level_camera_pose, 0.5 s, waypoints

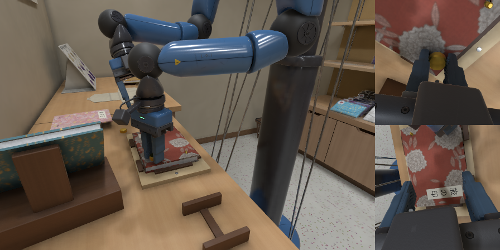R -128 167 558, 36 86 -36, -90 22 -37, 66. L -83 275 441, 0 100 0, 77 0 -64, 24. Base. Camera 323, 0 40 92, 100 0 0
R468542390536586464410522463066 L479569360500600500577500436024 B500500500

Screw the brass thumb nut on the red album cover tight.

L479569360500600500589500546035
